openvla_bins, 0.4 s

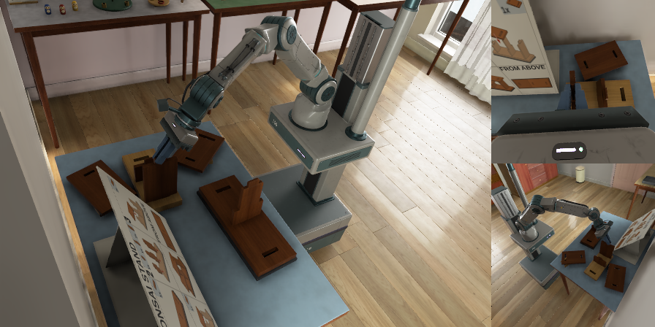R -234 -16 1059, -61 74 29, -51 -65 56, 7. Base. Camera 939, 14 -71 -69

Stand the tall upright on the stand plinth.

130 121 121 128 128 128 0 128 128 128
